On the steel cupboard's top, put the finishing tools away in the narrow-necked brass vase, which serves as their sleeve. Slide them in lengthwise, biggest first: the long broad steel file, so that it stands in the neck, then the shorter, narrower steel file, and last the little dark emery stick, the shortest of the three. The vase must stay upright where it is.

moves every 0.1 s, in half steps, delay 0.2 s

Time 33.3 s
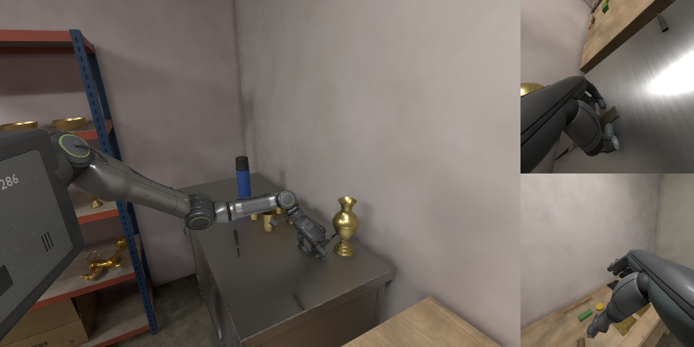C520 R521538242557566549580467451114t518487647i525624648m505625649r485625645l467623622e413534166 L544663457515598514431501572020t520471628i520418629m508449588r488452578l474453571e440606453

hold
Li500498501
hold
hold
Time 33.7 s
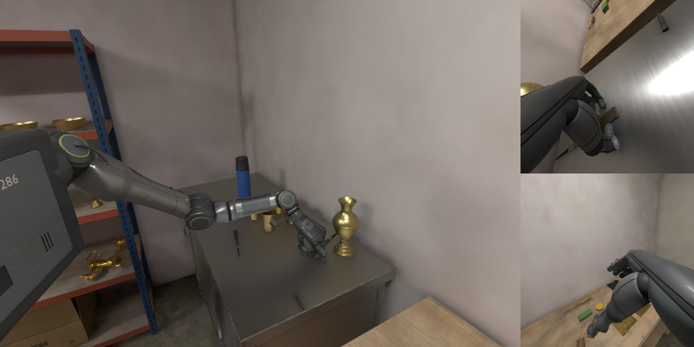C520 R521538242557566549581467451114t518487647i525624648m505625649r485625645l467623622e413534166 L544663457515598513431500572020t520471628i520418629m508449588r488452578l474453571e440607453

L496498503t500498501i500502501
Lt500495500i500504500
Li500505500
Li500505500
Lt500498500i500505500
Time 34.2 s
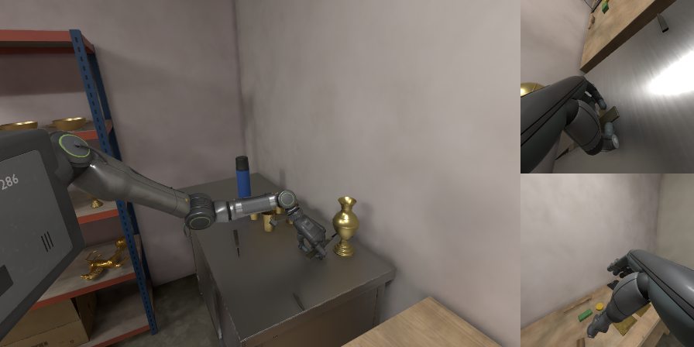C520 R521538242557566549581467451114t518487647i525624648m505625649r485625645l467623622e413534166 L544663457514598514431500572015t520467628i520421629m508449588r488452578l474453571e439606453

Li500505500
Lt501498500i501505500
Lt501497500i501505500
Lt500497500i500505500
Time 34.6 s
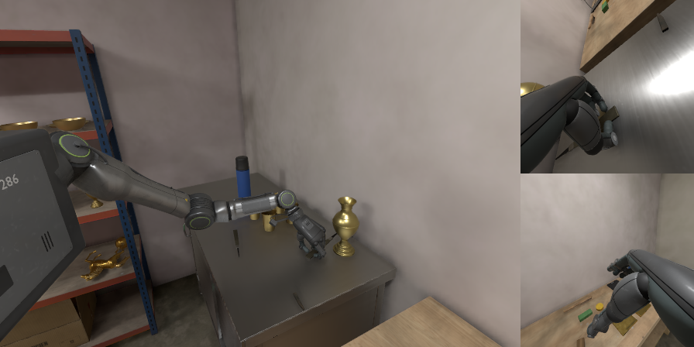C520 R521538242557566549581467451114t518487647i525624648m505625649r485625645l467623622e413534166 L544663457514598514431500572010t520465628i521427629m508449588r488452578l474453571e439606453

Lt500498499i500502499l501500499
L497500501t500497498i500503498m500500498r500500498l501500498
Lt501495498i501505498m500500497r500500497l501500497
Lm500500497r500500496l500500497
Li501506498m500500497
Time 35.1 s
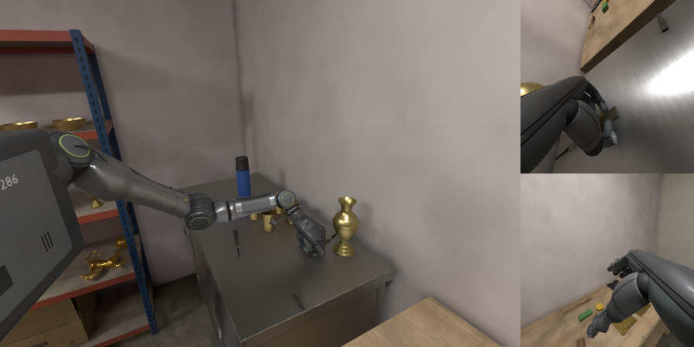C520 R521538242557566549581467451114t518487647i525624648m505625649r485625645l467623622e413534166 L544663457514598514431500572008t521464628i521428630m508449587r488452577l475453570e439606453

Lt500494498m500500497r500499497l500499498
hold
Lt500493497i501507497m500499497r500499498l500499498
L495500497
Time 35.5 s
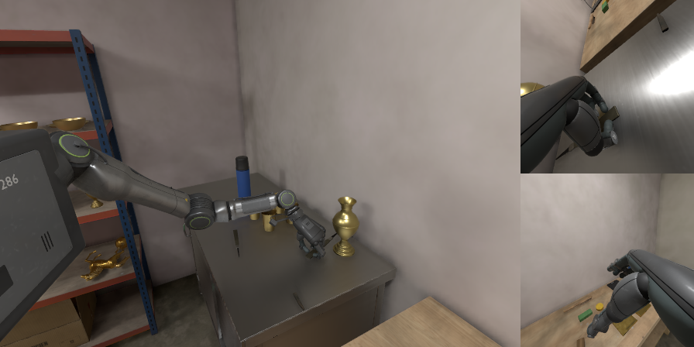C520 R521538242557566549581467451114t518487647i525624648m505625649r485625645l467623622e413534166 L544663457514598514431500572008t521464628i521428630m508449582r488451573l475452566e439606453

L490498493500496500500t501491496i502508496m500499497r500499498l500500498
L482496483500492500500
L473494472500488500500t501490496i502510495m500500498r500499498l500500498
L463494461500482500500
L457494451501476498500t501489495i501511495m500500498r499500498l500499498
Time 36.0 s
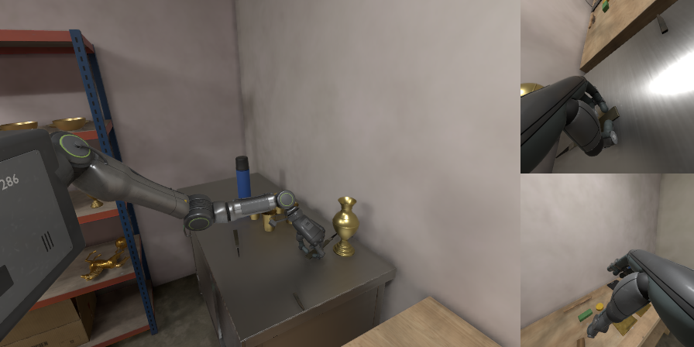C520 R521538242557566549581467451114t518487647i525624648m505625649r485625645l467623622e413534166 L543663456514598514429500570009t521464628i522428630m508447579r488450571l474452564e436610453

L449494443501472498500
L447494440500470500500t501487494i502512494m500499498r500499498
L445496439498470499500
L446498441500472500500
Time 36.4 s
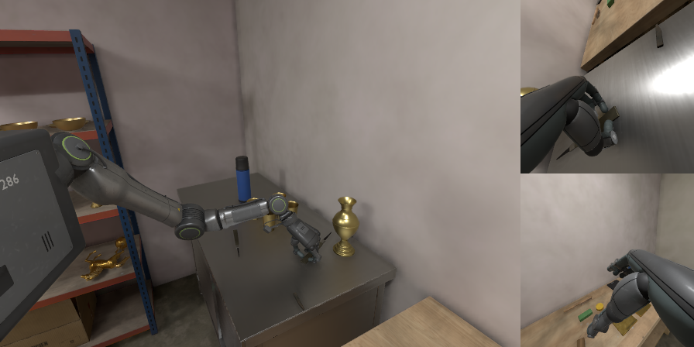C520 R521538242557566549581467451114t518487647i525624648m505625649r485625645l467623622e413534166 L537663449512598516422500562009t521464629i521428630m508447577r488450569l474451562e429617451

L450500446500474500500
L458500454500478500500m500500499r499500499l500499499
L468502465500482500500
L478502476500488500500
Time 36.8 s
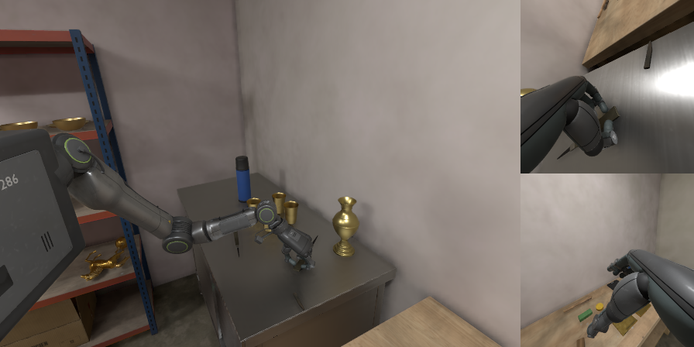C520 R521538242557566549581467451114t518487647i525624648m505625649r485625645l467623622e413534166 L527662438510598518412500547009t521464629i521428630m508446576r488449568l474451562e418628443

L485502489
hold
hold
hold
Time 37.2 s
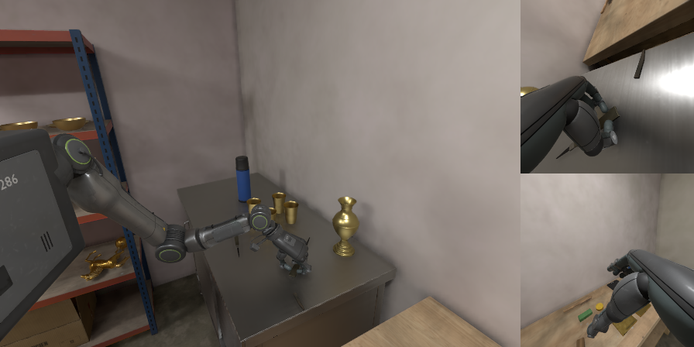C520 R521538242557566549581467451114t518487647i525624648m505625649r485625645l467623622e413534166 L524663435508598518409500541009t520464629i521428630m508446575r487449567l473450561e415630440

L497500501t501489495i502511495
Lt501495498i501505498
Lt500501500i500499500
hold
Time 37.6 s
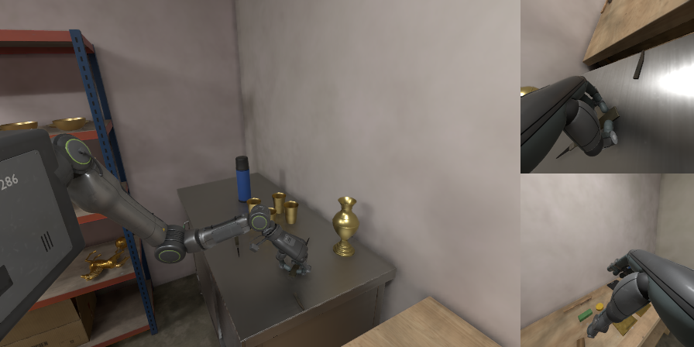C520 R521538242557566549580467451114t518487647i525624648m505625649r485625645l467623622e413534166 L524663434508598518409500541010t520465628i521428630m508446575r487449567l473450561e415630439

Lt500501500
Lt500502500i500498500
Lt500503500i500497500
Lt500506500i499491500m500501503r500501502l500501502
L497498501t499507501i498488500m500501507l501502503
Lt499504500i498489499m500500507r500502507l501502507
Lt500500499i499492499m499500507r500501505l501501504
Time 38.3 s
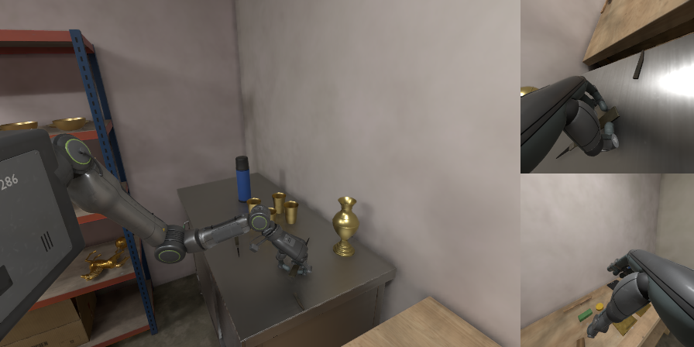C520 R521538242557566549581467451114t518487647i525624648m505625649r485625645l467623622e413534166 L524663434508598518409500541020t520472629i520419630m508448578r488450569l473451562e415630439

Li500500499m499501506l501500504
Li500504500m500501505r500500502
Lt500499500r500500502l500500502
Lr500500502l500500502
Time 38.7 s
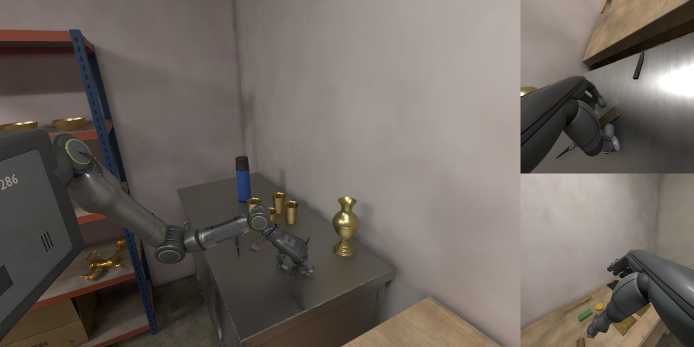C520 R521538242557566549581467451114t518487647i525624648m505625649r485625645l467623622e413534166 L524663434508598518409500541022t520472628i520415629m507448587r488451574l474452568e415630439

Lr500500502
Lr500500502
Ll501501501
Lr500501501
Lr500501501
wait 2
L500498504497500501500
L502496510495500502500
L507490519489500506500
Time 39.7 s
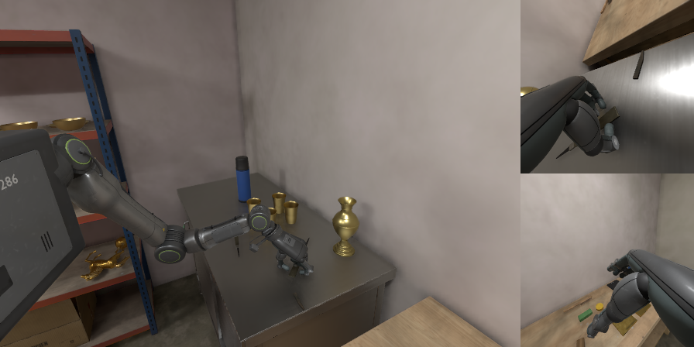C520 R521538242557566549581467451114t518487647i525624648m505625649r485625645l467623622e413534166 L524663434508598518409500541021t520471628i520417629m508448588r488452578l474453571e415630439

L510486525482502509500
L516482536474502512500
L521480545468502516500
L524476553464502516500
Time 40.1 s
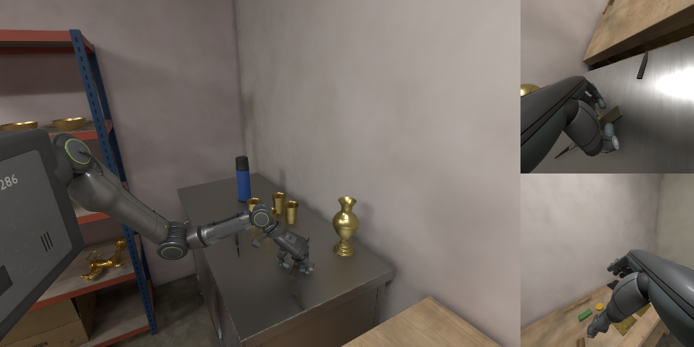C520 R521538242557566549580467451114t518487647i525624648m505625649r485625645l467623622e413534166 L525662436505599512409499542021t520471628i520417629m508448588r488452578l474453571e419626445

L524474558460502519500
L523478559458500518500
L523482559458500518500
L520492556462498515500
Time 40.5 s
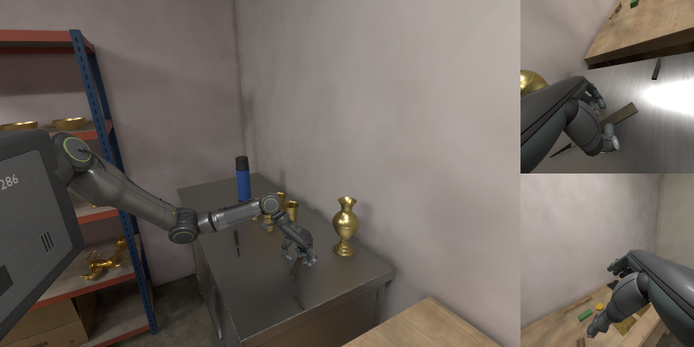C520 R521538242557566549580467451114t518487647i525624648m505625649r485625645l467623622e413534166 L529659444495600492410498543021t520471628i520417629m508448588r488452578l474453571e428615455

L517502552465498514500
L511508543473498511500
L507508532479498508500
L501506521487498505500
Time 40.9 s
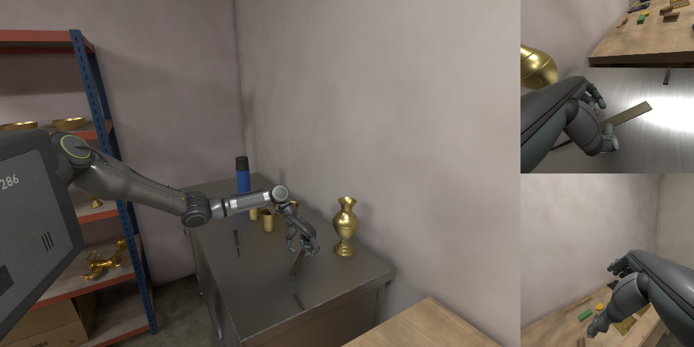C520 R521538242557566549580467451114t518487647i525624648m505625649r485625645l467623622e413534166 L532658452485595471410499543021t520471628i520417629m508448588r488452578l474453571e438603459

L498504514
L497502507497498501500
hold
hold
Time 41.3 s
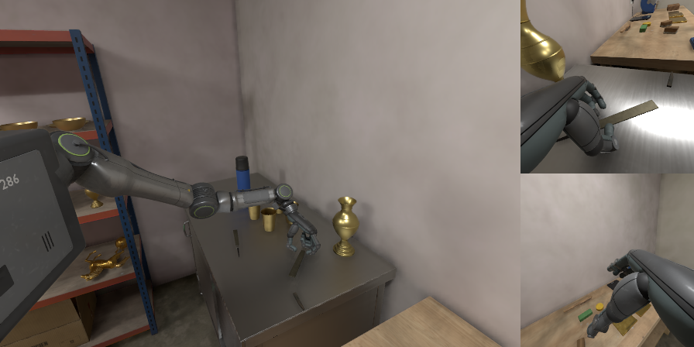C520 R521538242557566549581467451114t518487647i525624648m505625649r485625645l467623622e413534166 L533659455483591463409500542021t520471628i520417629m508448588r488452578l474453571e442598459

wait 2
L498496499
hold
L499496497
hold
L496496498
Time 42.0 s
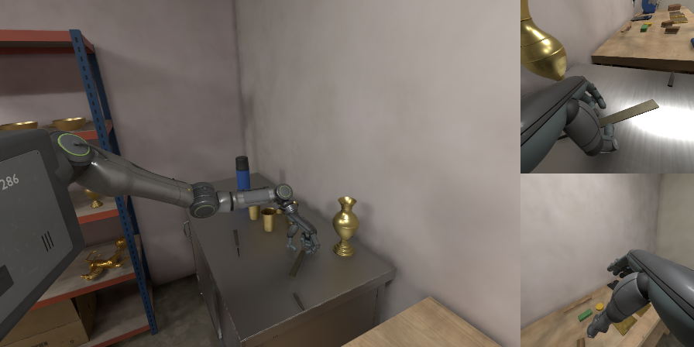C520 R521538242557566549581467451114t518487647i525624648m505625649r485625645l467623622e413534166 L533659455483591463409500542021t520471628i520417629m508448588r488452578l474453571e442598459

hold
hold
hold
hold
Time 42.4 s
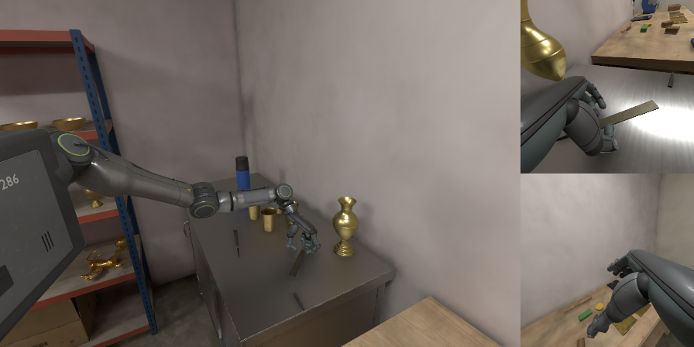C520 R521538242557566549581467451114t518487647i525624648m505625649r485625645l467623622e413534166 L533659455483591463409500542021t520471628i520417629m508448588r488452578l474453571e442599459

L497502501
L498508499
L496510498
L496512498
L496512498
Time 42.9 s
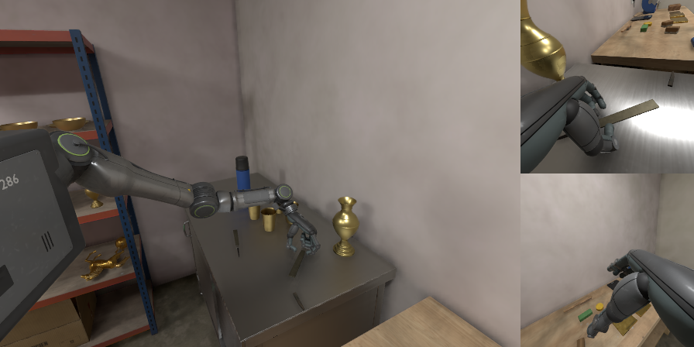C520 R521538242557566549581467451114t518487647i525624648m505625649r485625645l467623622e413534166 L533660455483591463409500542021t520471628i520417629m508448588r488452578l474453571e442598459

L496512500
L497512501
L497512501
hold
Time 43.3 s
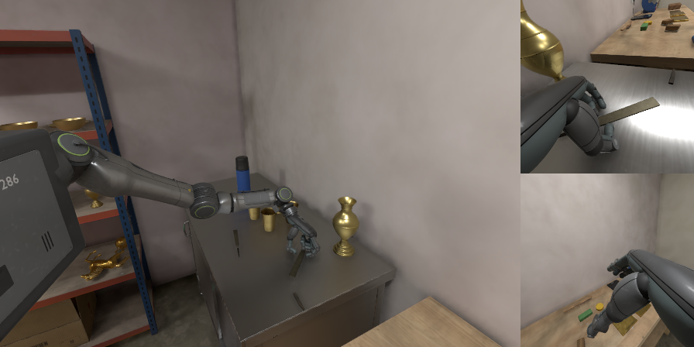C520 R521538242557566549581467451114t518487647i525624648m505625649r485625645l467623622e413534166 L533662454483591463409500542021t520471628i520417629m508448588r488452578l474453571e443599458

hold
L496498500
hold
Li500500501
hold
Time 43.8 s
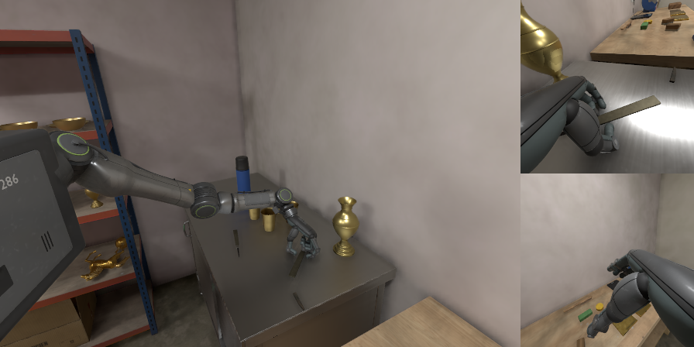C520 R521538242557566549581467451114t518487647i525624648m505625649r485625645l467623622e413534166 L533663455483591463409500542021t520471628i520417629m508448588r488452578l474453571e444598458

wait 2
Lt500498500i500502500
L498498499t501495500i501505500
hold
Li500505500
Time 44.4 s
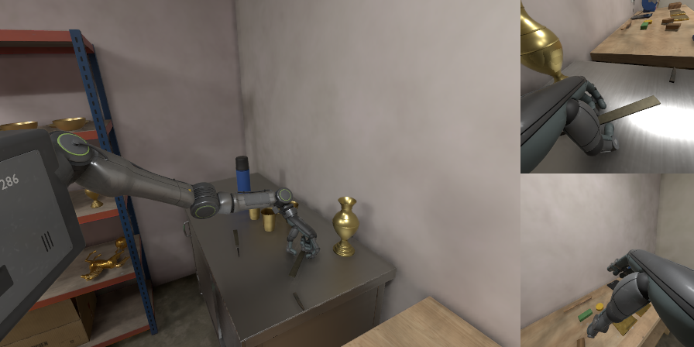C520 R521538242557566549581467451114t518487647i525624648m505625649r485625645l467623622e413534166 L533663455483591463409500542017t520469628i520419629m508448588r488452578l474453571e443598458

Li500505500
Lt500499500i500505500
Lt500498500i501505500
Lt500497500i501505500
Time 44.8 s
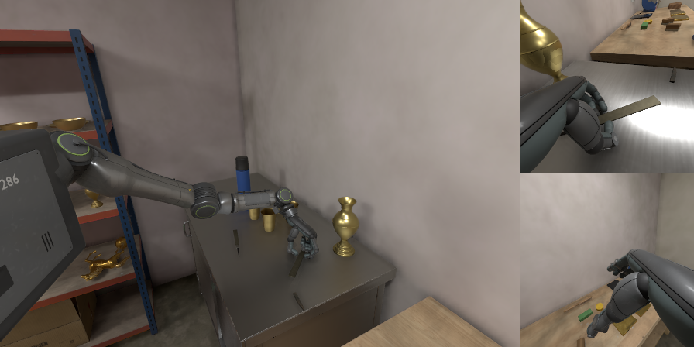C520 R521538242557566549581467451114t518487647i525624648m505625649r485625645l467623622e413534166 L533663455483591463409500542011t521466628i521426630m508448588r488452578l474453571e444598458

Lt500496500i501505500
Li500505500
L496498500t500500499i500501499
Lt500497498i500503498m500500498r500500498l501500499
Lm500500497r500500497l501500497
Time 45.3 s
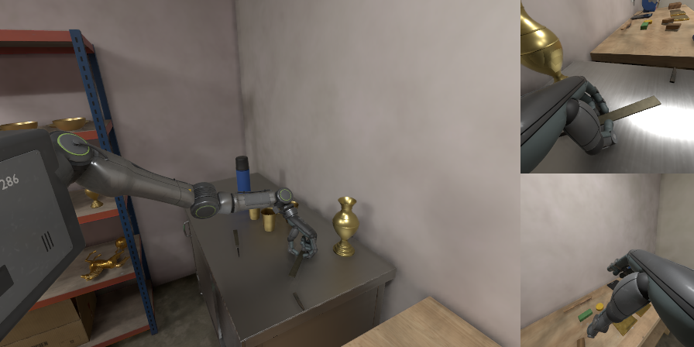C520 R521538242557566549581467451114t518487647i525624648m505625649r485625645l467623622e413534166 L533663454483591463409500542007t521464628i522430630m508448588r488452578l474453571e444598458

Lt500495498i501505498m500500496r500500496
Lt500494498i501506498m500500496l500500497
Lm500500496r500499497l500499497
Lt500493497i501507497m500500496r500499497
Lt500494498i501506497m500500496r500499497l501499497
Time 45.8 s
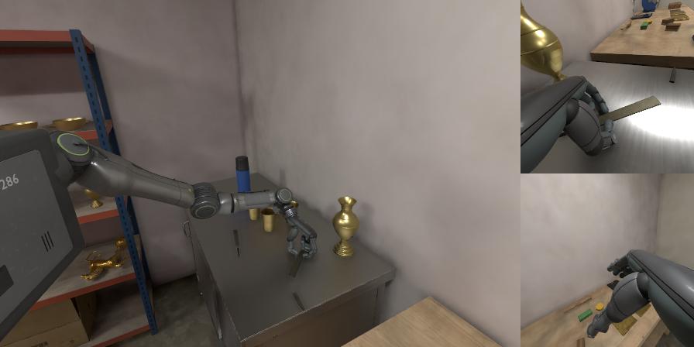C520 R521538242557566549581467451114t518487647i525624648m505625649r485625645l467623622e413534166 L533663455483591463409500542007t521464628i522430630m508448583r488452574l475453567e443598458

Lm500500496r500499497l501499497
L497498501r500499497
L499494502503502499500t501492497i502508496m500499497r500499497l500499498
L501488503506502496500t500493497i501506497l500499498
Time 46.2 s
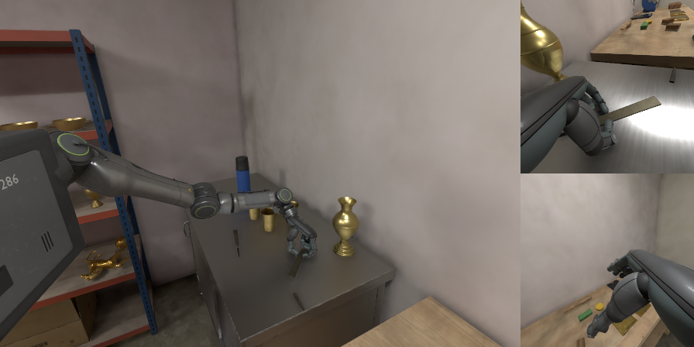C520 R521538242557566549581467451114t518487647i525624648m505625649r485625645l467623622e413534166 L533663455483591463409500542007t521464628i521430630m508448578r488451570l475452563e443598458

L505480503511504494500t500494497m500499498r500499498
L508468506518504491500m500499499r499498498
L513458506524506487500l500500499
L514450509529506485500
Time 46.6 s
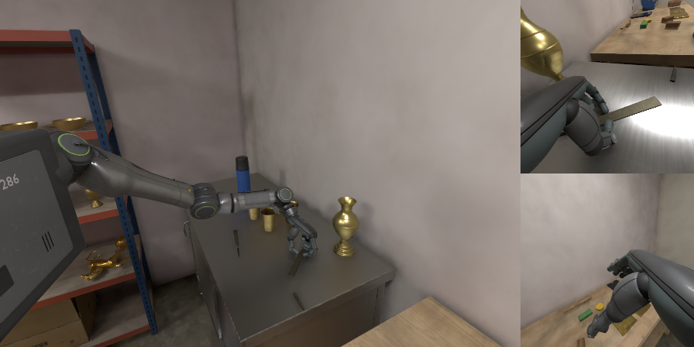C520 R521538242557566549581467451114t518487647i525624648m505625649r485625645l467623622e413534166 L534662455484593467410500543007t520464628i521430630m508447575r488450567l474450561e442599458

L514444507535508481500t501493497i501507497
L516440508539508478500t501491497i502508496
L514440507542508478500t501490496i502509495
L514438507542508478500t501489495i502510494
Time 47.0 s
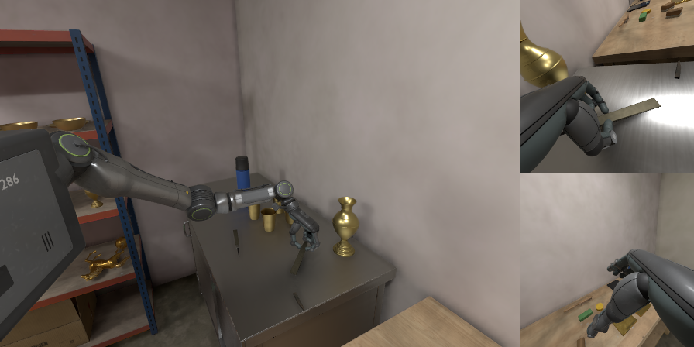C520 R521538242557566549581467451114t518487647i525624648m505625649r485625645l467623622e413534166 L537654457492598484411500546007t520464628i521430630m508446575r488449566l474450560e438603460

L514436504542506476500t502488494i502511493
L514434504542506476500i502512493
L514428502542506476500t501487494
L516418503541506475500
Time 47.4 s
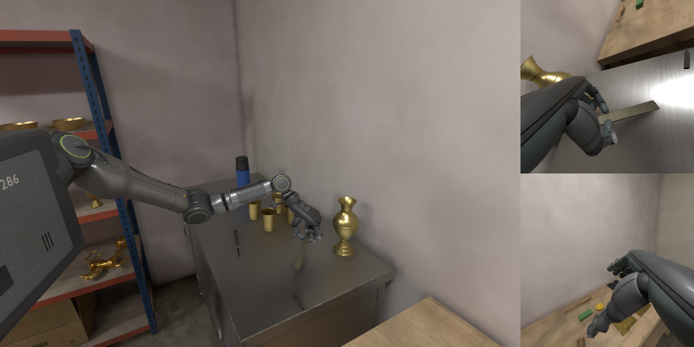C520 R521538242557566549581467451114t518487647i525624648m505625649r485625645l467623622e413534166 L540645459504600508413500550007t521463629i522431630m508446575r488449566l474450560e434606460

L519406502541506475500
L522390501538506476500
L525376498534506479500
L527366499531504481500
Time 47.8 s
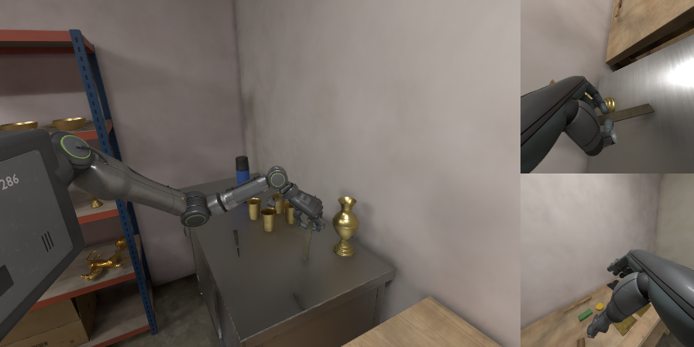C520 R521538242557566549581467451114t518487647i525624648m505625649r485625645l467623622e413534166 L544632461519593530415500553007t521463629i522431630m508446575r488449566l474450560e434607459

L527362499527504484500
L527360499525502485500
L529360500522502486500
L531360499519502487500
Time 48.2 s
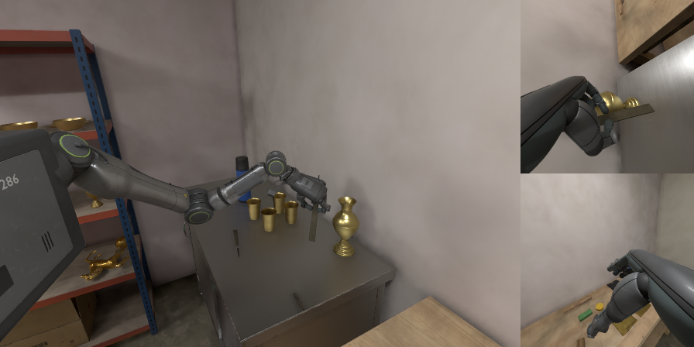C520 R521538242557566549581467451114t518487647i525624648m505625649r485625645l467623622e413534166 L548613461529585543416500555007t521463629i522431630m508446575r488449566l474450560e438603459

L533360500517502488500
L542364500516502490500
L553372501516502490500
L566394500516502490500
